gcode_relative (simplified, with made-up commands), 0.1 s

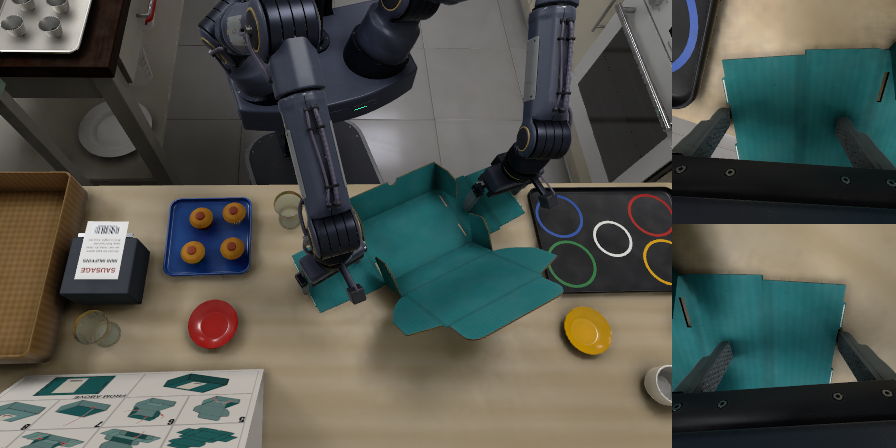R 579 -155 14, -3 2 -100, 23 -97 -3, 110. L 523 234 14, -3 -3 -100, 4 -100 3, 110. Base. Camera 834 -274 875, -37 17 -91, 32 95 5

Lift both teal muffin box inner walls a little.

T2 G91 G1 X0.0 Y0.0 Z0.0 A0.0 B0.0 C0.0 S109.8
